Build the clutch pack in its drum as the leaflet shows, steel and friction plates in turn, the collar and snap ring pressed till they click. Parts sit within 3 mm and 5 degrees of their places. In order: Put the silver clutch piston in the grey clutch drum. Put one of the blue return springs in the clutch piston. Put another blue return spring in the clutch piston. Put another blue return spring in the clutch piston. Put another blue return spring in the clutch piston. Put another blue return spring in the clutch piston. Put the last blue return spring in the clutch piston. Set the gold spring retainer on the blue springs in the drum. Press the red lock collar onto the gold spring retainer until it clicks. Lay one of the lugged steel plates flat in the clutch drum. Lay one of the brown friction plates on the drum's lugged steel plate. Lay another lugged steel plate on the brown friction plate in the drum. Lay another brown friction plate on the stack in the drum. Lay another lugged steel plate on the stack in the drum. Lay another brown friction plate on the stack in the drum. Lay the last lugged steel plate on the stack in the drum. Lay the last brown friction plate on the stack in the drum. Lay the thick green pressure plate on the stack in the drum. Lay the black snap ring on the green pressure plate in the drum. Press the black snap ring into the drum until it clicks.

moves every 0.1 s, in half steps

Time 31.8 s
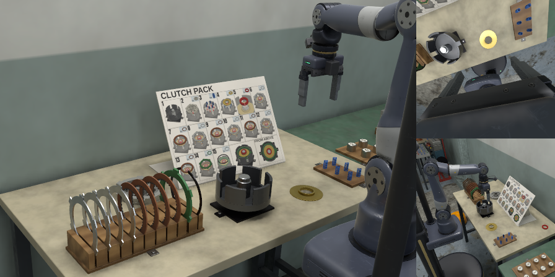C523 R580615596500600500583500556110e611541519

R500500500500500500462
R490504500
R473512499
R449522499
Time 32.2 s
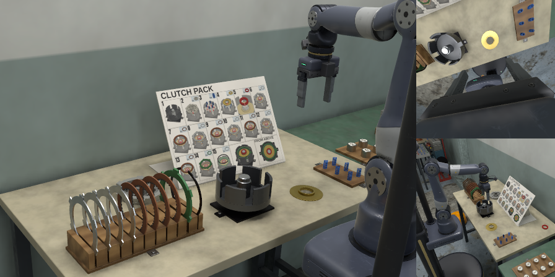C523 R576617596500600500583500556085e611541521

R425532499502498502500
R408540498
R402544497503498504500
R398544498
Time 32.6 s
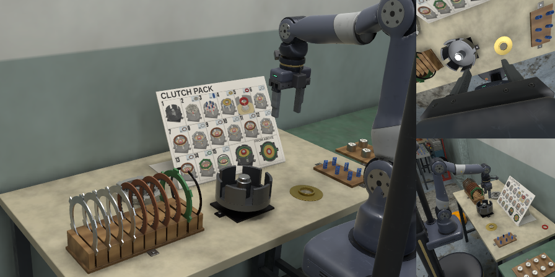C523 R557625595499600501582500557072e605542528

R398544498503498504500
R396546498
R396546498503498504500
R396546498
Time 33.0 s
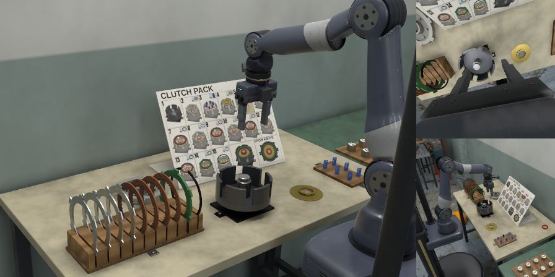C523 R534635595498600503581500558072e593545538

R398544498503498504500
R398544498
R400544497503498504500
R400544497
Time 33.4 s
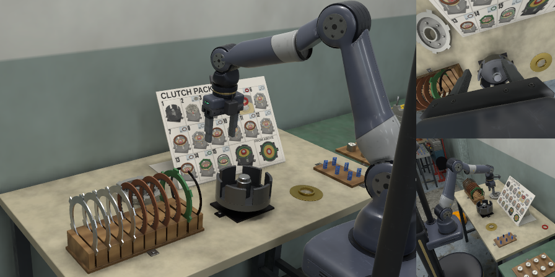C523 R512645594497600504581500559072e578552545

R400544497503498504500
R398544498
R398544498503498504500
R398544499
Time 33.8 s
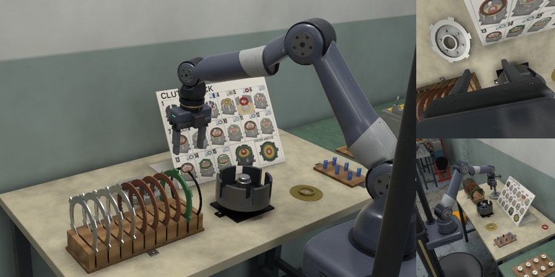C523 R490655594496600506580500560072e561563550

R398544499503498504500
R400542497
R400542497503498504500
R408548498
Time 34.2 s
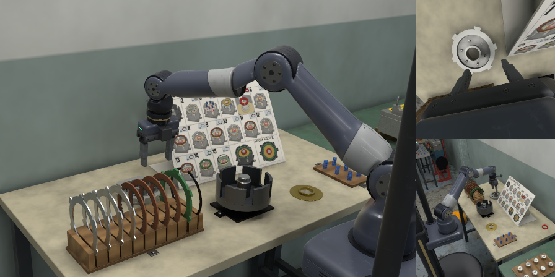C523 R467665593495600507579500561072e545580553

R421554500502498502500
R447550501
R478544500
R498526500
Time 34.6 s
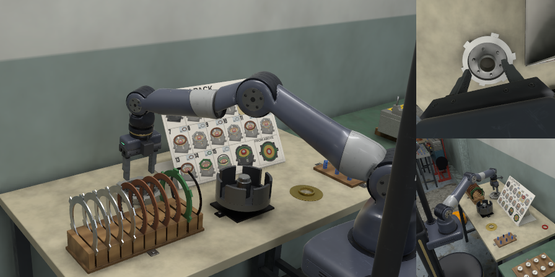C523 R458675593495600508579500561072e536597554

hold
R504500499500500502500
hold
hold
